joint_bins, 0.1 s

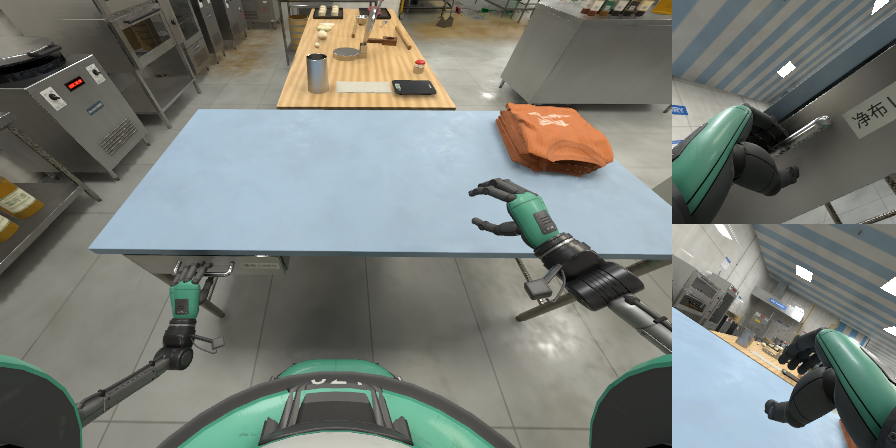R joints -43 54 23 123 13 12 43, 441 -312 963, 72 32 -62, 59 18 78, 49, tips 15 15 124, 21 79 126, 4 79 126, -12 80 122, -28 82 109. L joints -6 45 -41 67 61 68 -8, 404 376 719, 91 -1 -42, -42 -1 -91, 23, tips 15 -28 125, 21 -66 125, 4 -66 125, -13 -66 122, -28 -68 110. Torso joints 287. Base. Head 0 48. Camera 113 0 1334, 61 0 -80, 0 -100 0

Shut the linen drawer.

128 128 128 128 128 128 128 130 128 128 128 128 128 128 128 128 128 128 128 128 128 128 128 128 128 128 128 128 128 128 81 128 131 128 128 125 128 128 125 128 128 125 128 128 125 128 128 128 128 128 128 128
